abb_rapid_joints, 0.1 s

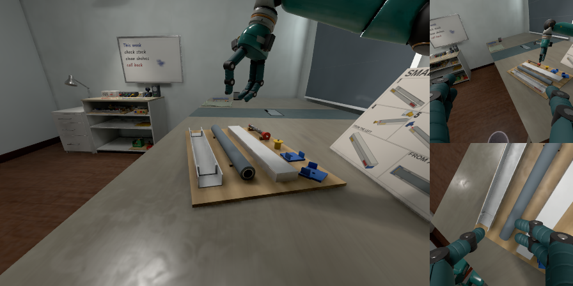R joints 72 71 -24 92 -85 99 -65, 537 -295 204, 6 32 -95, 20 -93 -30, 42, tips 0 -33 145, 12 27 145, -12 27 145. L joints 26 73 54 135 -73 68 -94, 389 255 453, 69 -67 -27, -73 -64 -25, 126, tips 0 75 145, 12 -74 147, -12 -74 147. Torso joints 413. Base. Head -28 21. Camera 182 -43 232, 83 -43 -36, -46 -89 0
T_ROB_R: MoveAbsJ [72.1,70.6,-24.4,91.6,-85.2,99.2,-65.5], vmax, fine, tool0;
T_ROB_R: g_MoveTo 42.4;
T_ROB_R: Set_thumb [0.0,-32.6,144.5];
T_ROB_R: Set_index [11.5,26.9,145.4];
T_ROB_R: Set_middle [-11.5,26.9,145.4];
T_ROB_L: MoveAbsJ [26.3,73.1,54.0,135.3,-73.0,68.1,-94.5], vmax, fine, tool0;
T_ROB_L: g_MoveTo 126.1;
T_ROB_L: Set_thumb [0.0,75.2,145.4];
T_ROB_L: Set_index [11.5,-74.1,146.5];
T_ROB_L: Set_middle [-11.5,-74.1,146.5];
Set_torso [413.1];
Set_base [0.0,0.0,0.0];
Set_head [-27.5,21.2];

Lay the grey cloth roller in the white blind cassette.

T_ROB_R: MoveAbsJ [77.0,64.6,-33.2,83.7,-95.5,99.7,-56.9], vmax, fine, tool0;
T_ROB_R: g_MoveTo 36.0;
T_ROB_R: Set_thumb [0.0,-28.8,144.3];
T_ROB_R: Set_index [11.5,28.1,145.9];
T_ROB_R: Set_middle [-11.5,28.1,145.9];
T_ROB_L: MoveAbsJ [26.3,73.0,54.0,135.2,-72.9,68.1,-94.6], vmax, fine, tool0;
Set_base [-0.2,0.2,0.0];
Set_head [-27.4,21.1];
